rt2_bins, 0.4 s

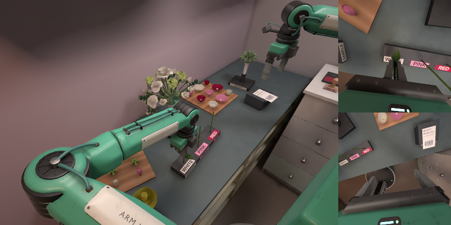R 450 -363 335, 0 0 -100, 0 -100 0, 110. L 498 57 102, 0 -1 -100, 24 -97 1, 10. Base. Camera 177 345 687, 62 -43 -65, -59 -80 -3

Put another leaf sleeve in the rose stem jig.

0 128 128 128 128 128 128 0 128 128 130 128 128 128 192 128 128 128
